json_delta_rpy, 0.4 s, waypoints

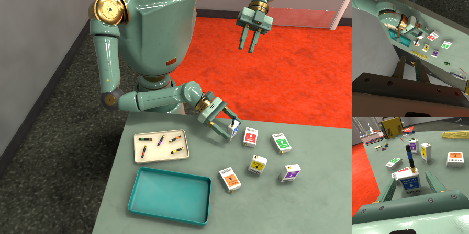R 612 -79 46, 93 21 -30, 22 -98 0, 77. L 494 61 268, 40 -71 -59, 72 63 -28, 26. Camera 942 -617 791, -51 42 -75, 63 78 1

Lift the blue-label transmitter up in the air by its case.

{"right": {"position": {"x": -0.4, "y": 0.0, "z": -0.1}, "grip": 0.34}, "left": {"position": {"x": 0.0, "y": -0.1, "z": 0.0}, "rotation": {"roll": 0.0, "pitch": 0.2, "yaw": 0.1}}}
